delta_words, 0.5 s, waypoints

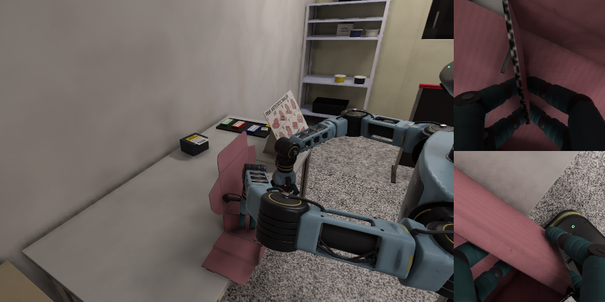R 185 649 786, -3 100 0, 99 3 14, 38, tips 18 -30 131, 19 24 130, -19 25 130, -19 -26 130. L 36 662 661, -12 99 3, 10 -1 100, 0, tips 19 2 128, 19 -10 128, -19 -5 129, -19 5 129. Base. Camera 1501, -2 48 88, 100 5 0

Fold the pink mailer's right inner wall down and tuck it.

R right 3 up 1 away 1 cw 2 tipright 1 close 36t500527492i500466487m500463485r500531490 L left 4 down 16 near 1 tipnear 1t500485491i500525486m500528481r500471480 B500500500
